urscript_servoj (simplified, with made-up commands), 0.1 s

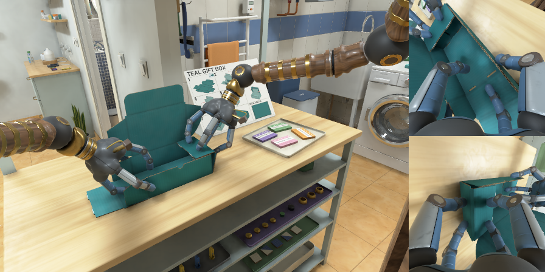R joints 61 42 -100 83 81 -60 -26, 620 -111 935, 2 65 -76, 72 52 46, 69, tips 0 -44 179, 44 0 179, 0 44 179, -45 -1 179. L joints 57 47 -106 76 96 -53 7, 620 117 907, -2 -68 -73, -100 3 -1, 144, tips 0 69 178, 35 0 179, 0 -95 181, -43 0 179. Torso joints 623. Base. Camera -68 329 1377, 75 -49 -44, -57 -82 -4
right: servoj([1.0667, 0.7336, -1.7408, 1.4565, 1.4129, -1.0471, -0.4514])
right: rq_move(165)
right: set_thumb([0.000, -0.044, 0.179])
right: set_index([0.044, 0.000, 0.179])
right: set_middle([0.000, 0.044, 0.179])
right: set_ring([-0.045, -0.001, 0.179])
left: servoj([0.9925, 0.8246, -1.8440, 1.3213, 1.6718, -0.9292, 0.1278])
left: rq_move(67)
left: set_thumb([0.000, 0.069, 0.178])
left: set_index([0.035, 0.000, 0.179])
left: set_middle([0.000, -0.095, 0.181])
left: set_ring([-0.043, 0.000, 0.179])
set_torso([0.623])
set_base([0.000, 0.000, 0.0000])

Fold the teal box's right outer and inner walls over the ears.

right: servoj([0.9918, 0.7858, -1.7682, 1.5179, 1.2658, -1.0585, -0.2419])
right: set_thumb([0.000, -0.045, 0.179])
right: set_ring([-0.044, 0.000, 0.179])
left: servoj([0.9880, 0.8117, -1.8314, 1.2956, 1.6953, -0.9411, 0.0935])
left: rq_move(86)
left: set_thumb([0.000, 0.063, 0.178])
left: set_middle([0.000, -0.088, 0.183])
left: set_ring([-0.054, 0.001, 0.181])
set_base([0.000, 0.000, 0.0001])
